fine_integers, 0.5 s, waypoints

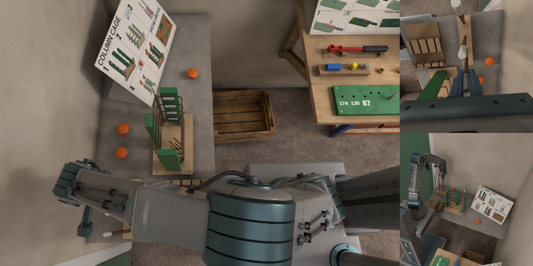R 551 -42 291, 0 0 -100, 100 -2 0, 10. Base. Camera 330 33 1028, -2 -31 -95, -100 3 2
55101,-4236,29059,22380,22044,-86,957,0,0,0

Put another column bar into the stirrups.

55023,-4291,36386,22389,22060,-108,0,-9,0,2
